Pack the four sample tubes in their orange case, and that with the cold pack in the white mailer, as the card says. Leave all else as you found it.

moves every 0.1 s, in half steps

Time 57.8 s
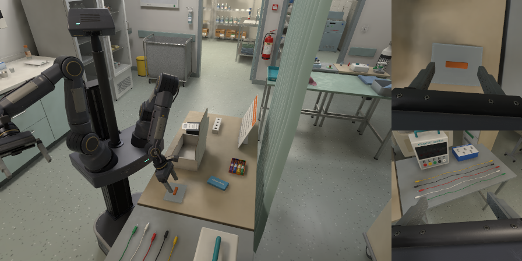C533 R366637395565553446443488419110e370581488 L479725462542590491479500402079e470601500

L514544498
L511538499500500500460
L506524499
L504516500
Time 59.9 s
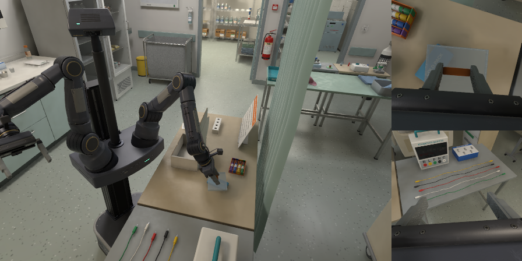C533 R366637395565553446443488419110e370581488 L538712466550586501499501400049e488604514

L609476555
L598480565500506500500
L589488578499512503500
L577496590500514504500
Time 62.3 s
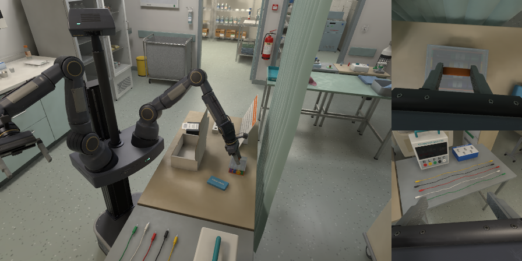C533 R367637396565553446443488419110e370581488 L570724514542590487472499404049e505611553

L494530501500500496500
L496522500499500498490
L496518502500500500479
L499516503
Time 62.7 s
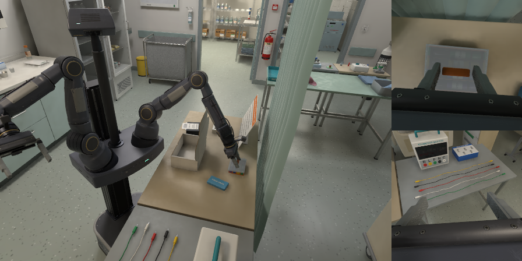C533 R366637396565553446443488419110e370580488 L569728514543589487472500404059e506613548

L499524503
L497530503
L496536502
L496540502
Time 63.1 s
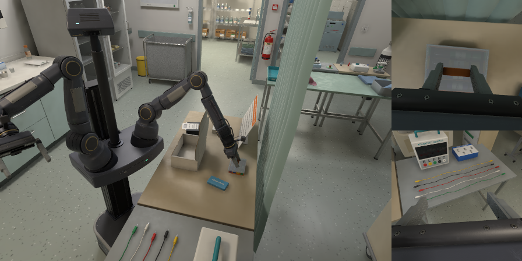C533 R366637396566553446443488419110e370580488 L569728514545588487472500404049e506613546

L496542502
L496540502
L496530502
L496518502
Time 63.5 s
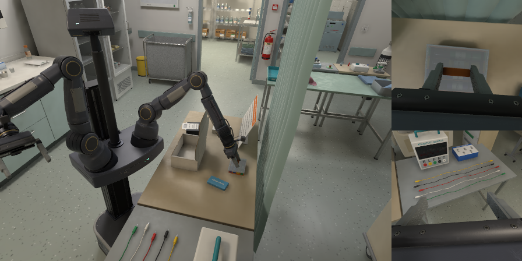C533 R366637396565553446443488419110e370581488 L569728514545588487472500404049e506613546

L496504502
L496490502
L496478502
L499470503
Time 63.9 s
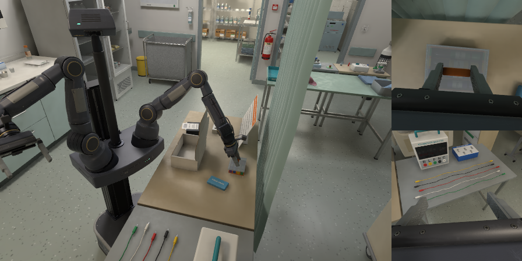C533 R367637396565553446443488419110e370581488 L569725514543590487472500404049e505612550

L498476501
L498484501
L498490501
hold
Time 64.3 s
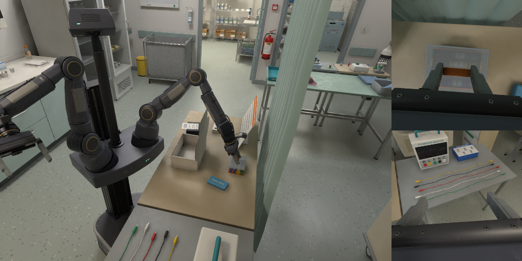C533 R367636396565553446443488419110e370581488 L569723514543590488472500404049e504610552

hold
hold
L498508501
L498518501
L500520500
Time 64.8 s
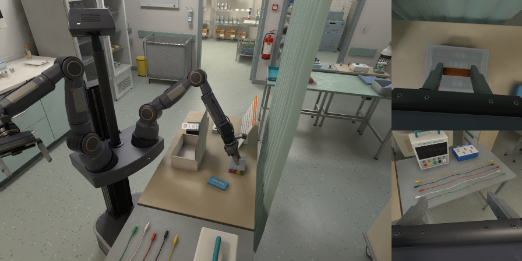C533 R367637396565553446443488419110e370581488 L569725514543590488472500404049e505611551

L498518501
L498514501
L498510501
L498510501
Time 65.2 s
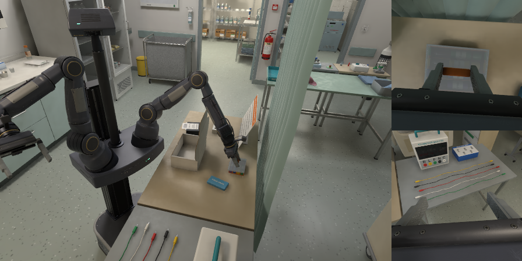C533 R367637396565553446443488419110e370581488 L569728514543589488472500404049e506613549

L498516501
L496524502
L496530502
L496538502
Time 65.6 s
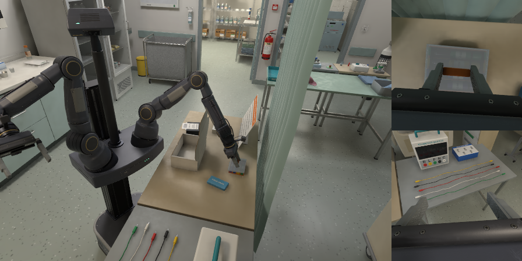C533 R366637396565553446443488419110e370580488 L569728514544589487472500404049e506613547

L496546502
L496548502
hold
L496538502
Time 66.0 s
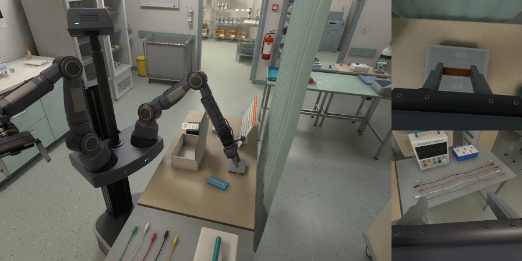C533 R365637396566553446443488419110e370580488 L569728514545588487472500404049e506613545

L496524502
L496508502
L496490502
L496476502
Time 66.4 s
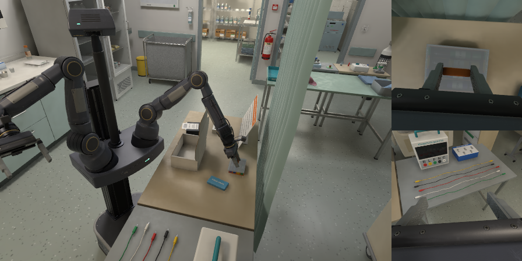C533 R367637396565553446443488419110e370581488 L569728514543590488472500404049e506612549

L499470503
L498476501
L500484500
hold
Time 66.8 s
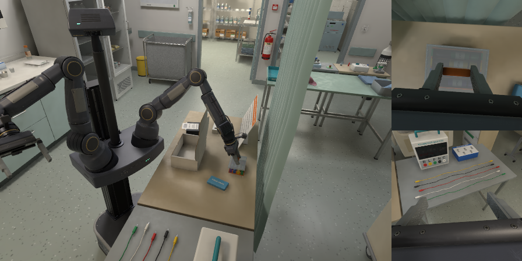C533 R367636396565553446443488419110e370581488 L569723514543590488472500404049e504610552

L498496501
hold
hold
L498508501
L498518501
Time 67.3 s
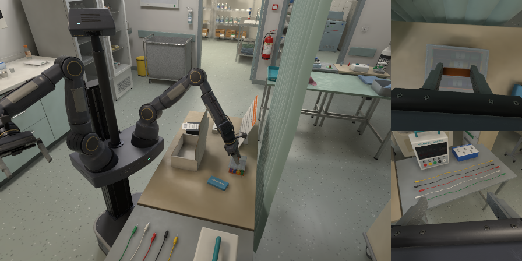C533 R367636396565553446443488419110e370581488 L569723514543590488472500404049e504611552

L498520501
L498518501
L498514501
L498512501
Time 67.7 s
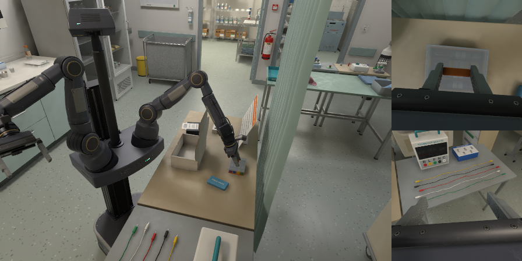C533 R367636396565553446443488419110e370581488 L569727514543590487472499404049e506612550

L498518501
L498522501
L496530502
L496538502
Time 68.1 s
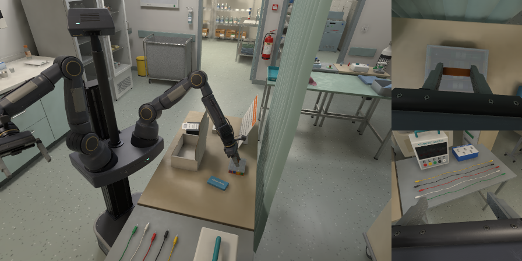C533 R366637396565553446443488419110e370580488 L569727514544589486472499404049e506612549

L496546502
L496554502
L496556502
L506504499500500500500
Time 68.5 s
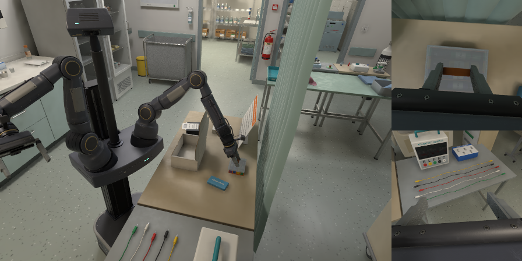C533 R365637396566553446443488419110e370580488 L569727514545588485472499404049e506612547

hold
hold
R496498502
hold
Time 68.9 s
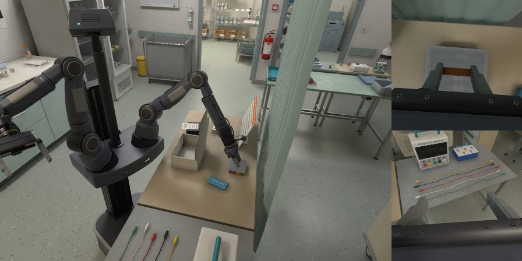C533 R366637396565553446443488419110e370581488 L570728513545588484472497404049e506612548

hold
L494500507505500502500
L492496510511500504500
L493488508
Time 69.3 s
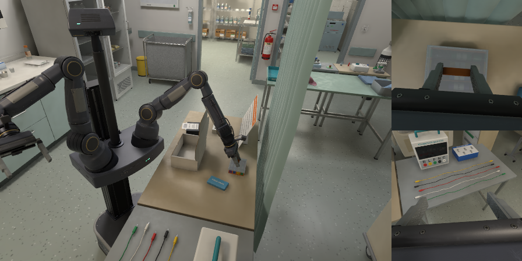C533 R367637396565553446443488419110e370581488 L570727514544589487472500404049e506612548

L495478504
L498476501
L498484501
L498490501
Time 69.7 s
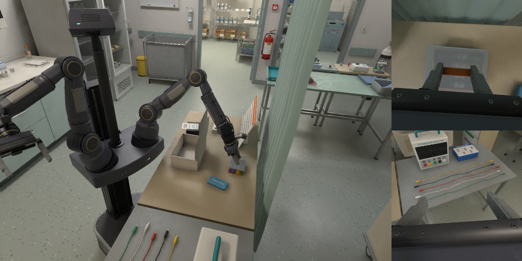C533 R367637396565553446443488419110e370581488 L569724514543589489472501404049e504610551

hold
hold
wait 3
L498500501
hold
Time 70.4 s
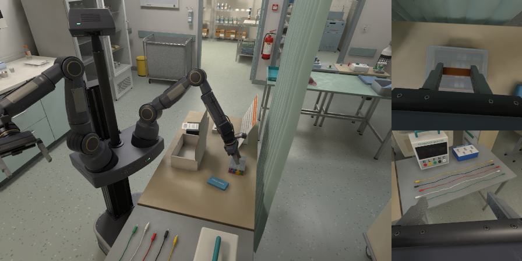C533 R367637396565553446443488419110e370581488 L569723514543589489472501404049e504610551

hold
L498498501
hold
L498500501500500500510
L498512496498500496500
L499524494495500494500
L497524495
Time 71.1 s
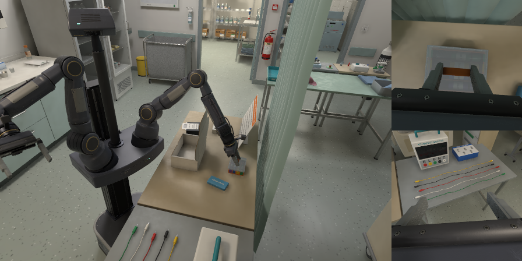C533 R367637396565553446443488419110e370581488 L569726514545588487472500404056e505611547

L497518499499500498482
L496520502
L496526502
L496534502
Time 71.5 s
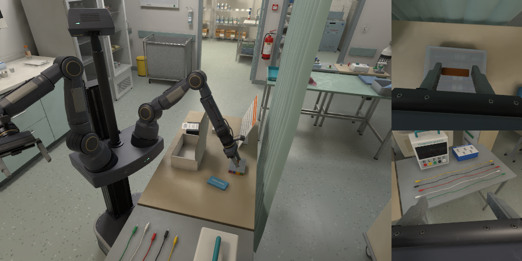C533 R366637396565553446443488419110e370580488 L569727513548587486472500404050e504611542

L496542502
L496548502
L496540502
hold
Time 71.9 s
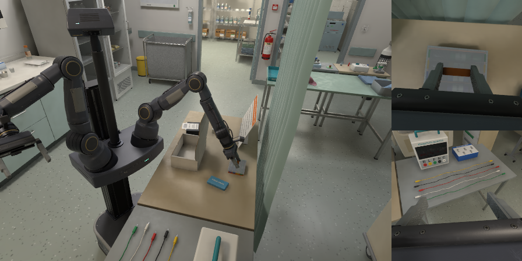C533 R366637396566553446443488419110e370580488 L569729513548586486472500404049e504612536

hold
L496530502
L496516502
L496502502
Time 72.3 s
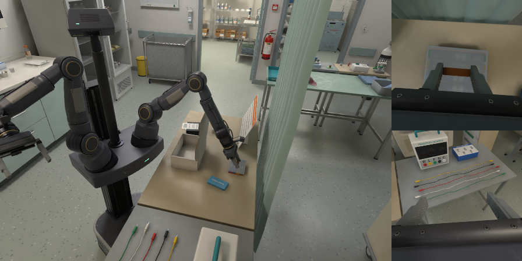C533 R366637396565553446443488419110e370581488 L569729513548587486472500404049e505612539

L496486502
L496474502
L499466503
L498474501
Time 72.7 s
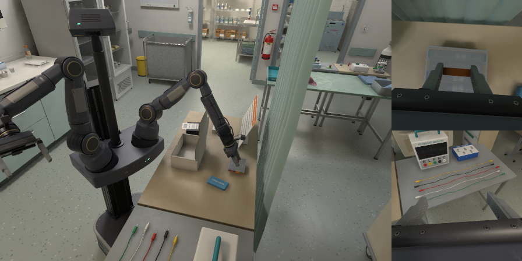C533 R367637396565553446443488419110e370581488 L569725513546588487472500404049e504610547

L498482501
hold
hold
hold
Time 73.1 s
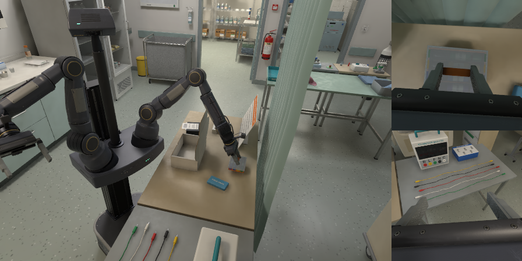C533 R367637396565553446443488419110e370581488 L569723513546588487472500404049e503609549

L497464503499494498500
L494428507497486495500
L488400512498480492500
L483388516500476491500
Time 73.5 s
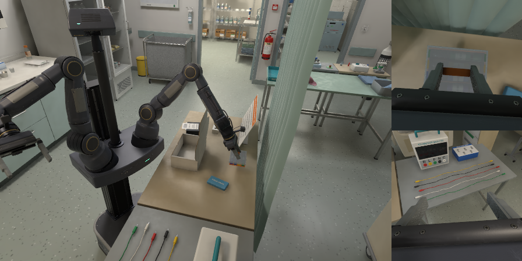C533 R367637396565553446443488419110e370581488 L568710515550586490481500402049e496602551

L478378519498472490500
L472380520498470490500
L465380519498470490500
L460382518496468491500
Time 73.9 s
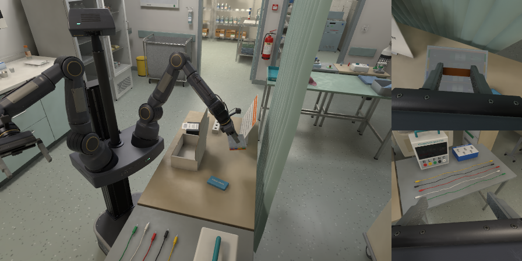C533 R367637396565553446443488419110e370581488 L563684519557582501503499400049e479590557

L456388518497468493500
L449386519496468491500
L443392520496466491500
L435392521494464492500
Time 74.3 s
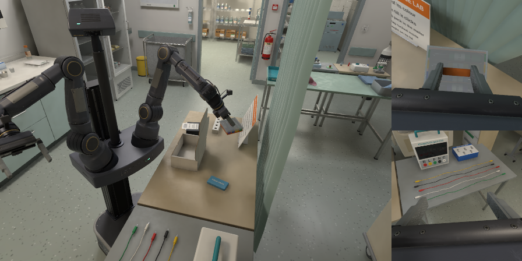C533 R367637396565553446443488419110e370581488 L552660523561579512527494404049e463585566

L428402520495464494500
L419406520493464494500
L410418520492462497500
L400428522492458497500
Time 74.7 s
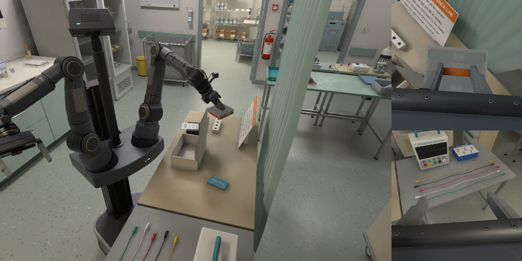C533 R366637396565553446443488419110e370581488 L534640527559577524551488415049e452584574

L391450522493456499500
L386474524492456502500
L384504525491458504500
L391532526492460506500
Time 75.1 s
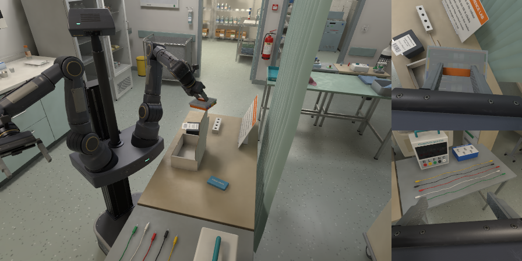C533 R366637396565553446443488419110e370581488 L510634533548580536575483437049e446586581

L408562529493464510500e474502514
L422586532494466511500
L444602531495470513500
L464612532495476513500
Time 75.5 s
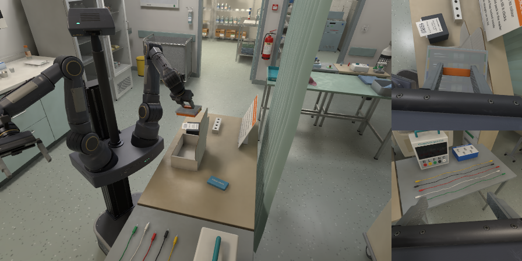C533 R366637396565553446443488419110e370580488 L493652539532584543590487458049e442587583

L482616533497480512500
L497614532499484512500
L511616533501488511500
L521612532500490509500
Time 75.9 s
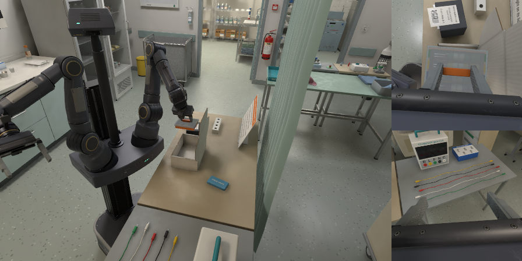C533 R366637396565553446443488419110e370580488 L492678547519587546595495471049e448584577

L531606530499492507500
L535604528499492507500
L530588521500496504500
L524570513501498502500
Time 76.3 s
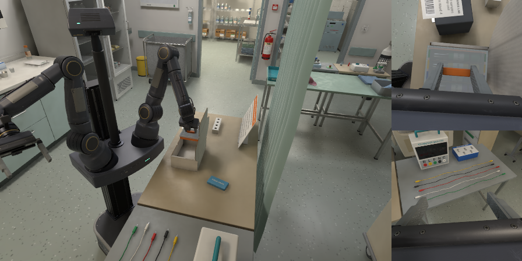C533 R366637396565553446443488419110e370580488 L498701553511588546597500477049e467585564

L511536506500500500500
hold
L500498500
hold
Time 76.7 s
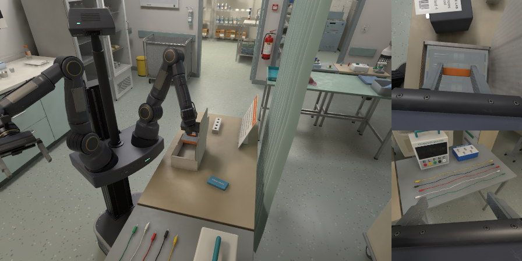C533 R366637396565553446443488419110e370580488 L500706554511588546597500477049e473587561

L500504500500500500510
L500532500502500499500
L502562499503500497500
L501578497
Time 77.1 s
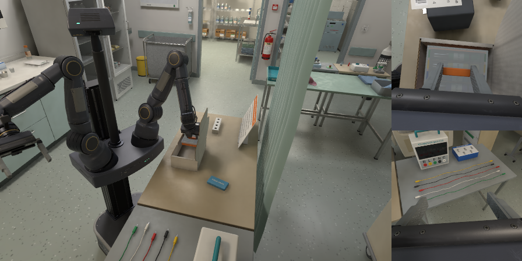C533 R366637396565553446443488419110e370580488 L500713553512587547597499477054e481590556

L499578498
L500562500499500498491
L500542500
L497526499
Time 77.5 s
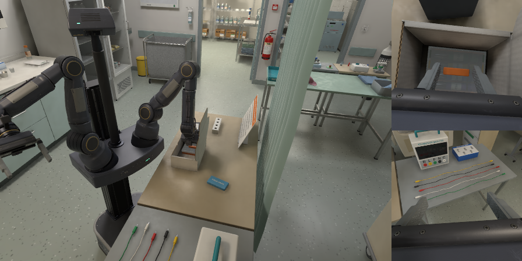C533 R367637396565553446443488419110e370580488 L501727553513587547597498477059e495600546

L498516501500500500510
L498508501500500500512
hold
hold
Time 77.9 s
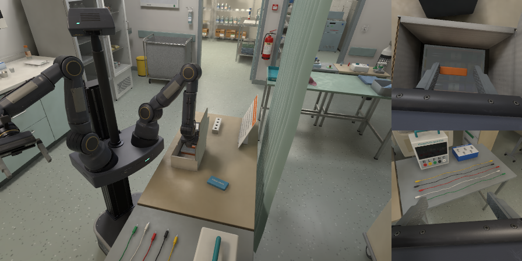C533 R366637396565553446443488419110e370580488 L501728553513587548597499476062e496602545

hold
hold
L497480499
L496454491497498499525
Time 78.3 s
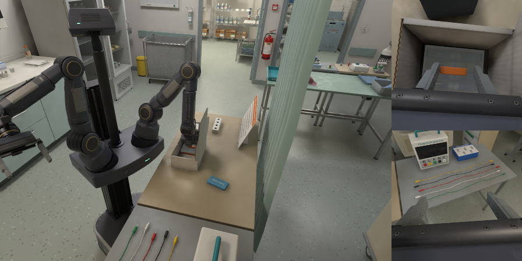C533 R367637396565553446443488419110e370580488 L500725553512587548597499477062e495600546

L486442474
L474448453
L462450427502498499500
L454448405502496499500
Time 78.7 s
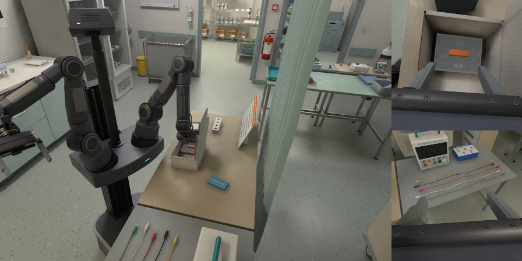C533 R366637396565553446443488419110e370580488 L494714540512587548598498478086e485593547

L450450393501496497500
L452452388501494497500
L459454387499492498500
L465456382499492498500
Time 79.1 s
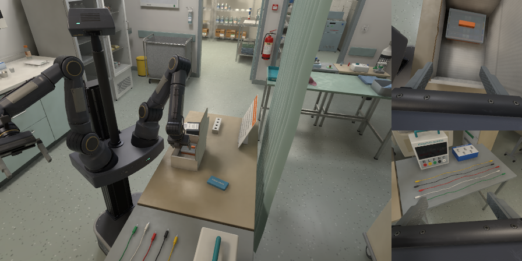C533 R366637396565553446443488419110e370580488 L484703515512587549598496483087e482591537

L476458381498490496500e504514443
L487458381496486495500
L505462383493482494500
L525466383490478493500
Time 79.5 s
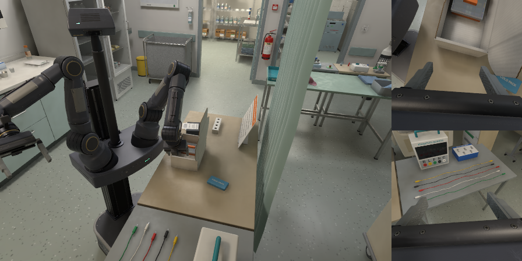C533 R366637396565553446443488419110e370580488 L483694489510588547599492494087e482595525

L551476401487472491500
L574488422482466489500
L597504448478460486500
L616518470473456484500
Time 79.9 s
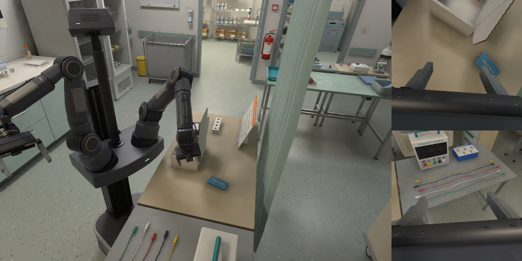C533 R366637395565553446443488419110e370580488 L500693472506593537596485523087e485599518

L625530493470452483500
L624542511468452484500
L617554523466452485500
L610564528463450486500
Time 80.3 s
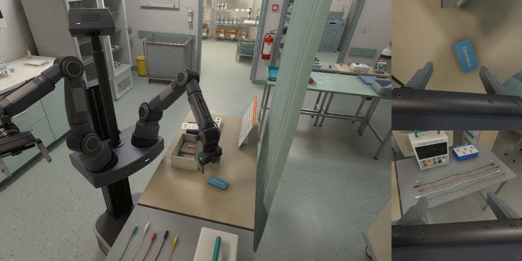C533 R366637396565553446443488419110e370580488 L527703474507599516579485560087e493603524

L589576530463450486500
L569584530463450486500
L540582519469460490500
L515570509477474493500
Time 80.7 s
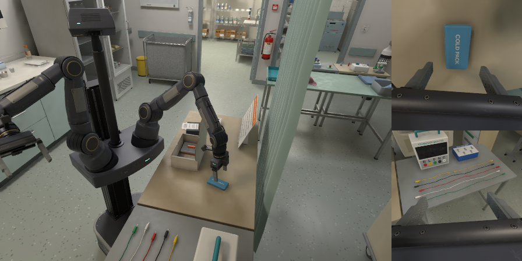C533 R367637396565553446443488419110e370580488 L539720478512599495554498584087e499608529

L502542504487486495500
L497514503
hold
hold
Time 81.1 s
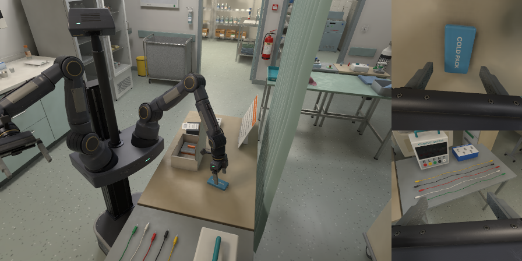C533 R366637396565553446443488419110e370580488 L539724478514599492551500586087e501609528

L500522500
L502544499500502500500
L503550501e522532485
L503538501500500500464e517526490
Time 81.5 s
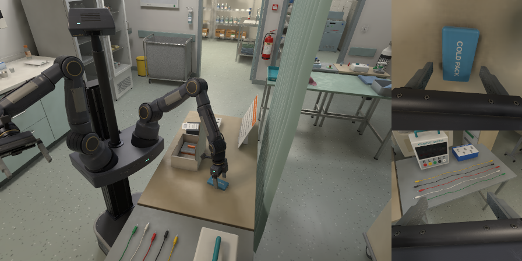C533 R367637395565553446443488419110e370580488 L540733478514599492552500586087e503614525

L503526501e511520490
L502516499e506514493
L500508500e503506497
Le501502497
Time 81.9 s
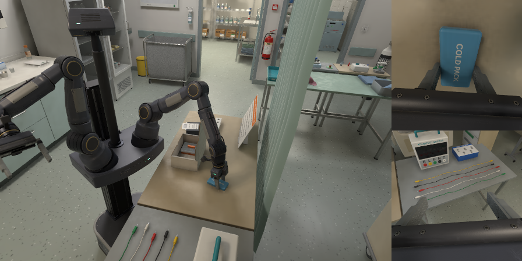C533 R366637396565553446443488419110e370580488 L540736478514599492551500586058e505617524

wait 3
L498500501500500500490
hold
hold
L498476501
L497452495499500503500
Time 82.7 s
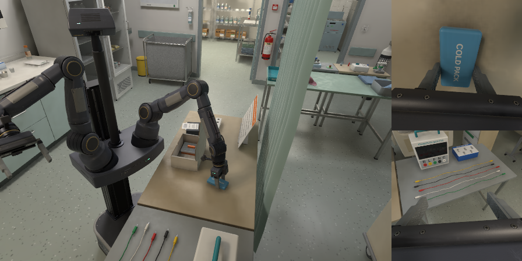C533 R367637396565553446443488419110e370580488 L540733477514599492552500586058e505616524

L493432470493502510500
L485422448491504515500
L470418435490504516500
L454422429491502515500
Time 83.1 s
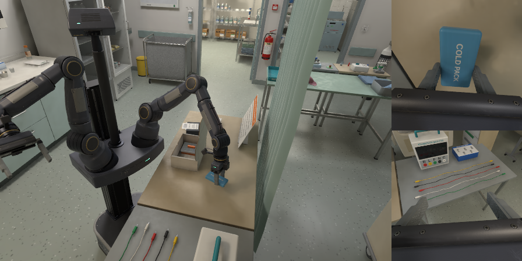C533 R367637396565553446443488419110e370580488 L535717466503599485553511584058e503612529

L436426433492502512500
L419434440493504510500
L408442454e470468496
L400452465499502503500e465466496
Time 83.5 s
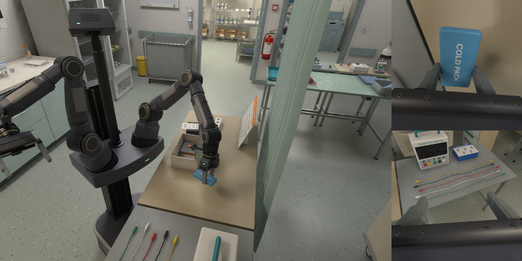C533 R366637396565553446443488419110e370580488 L518703454497598482554517583058e497605527

L395462478500502500500
L396470489501504497500
L415484502503504492500
L441498510505502491500
